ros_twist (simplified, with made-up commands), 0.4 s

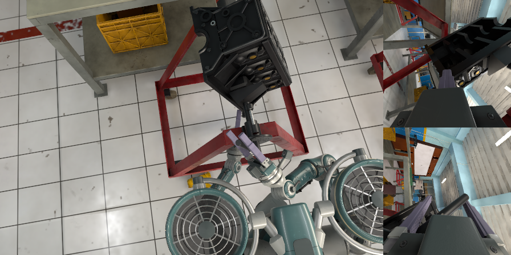R 368 124 861, 73 51 46, -38 -25 89, 80. L 551 45 516, 87 -26 41, -39 13 91, 0. Camera 160 241 1690, 30 1 -96, -16 -98 -6

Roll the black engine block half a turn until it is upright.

right_twist: {linear: {x: 0.001, y: 0.027, z: -0.021}, angular: {x: -0.18, y: -0.01, z: 0.01}}
right_gripper: {position: 0.080}
left_twist: {linear: {x: 0.002, y: -0.036, z: 0.010}, angular: {x: 0.01, y: 0.06, z: -0.18}}
left_gripper: {position: 0.000}
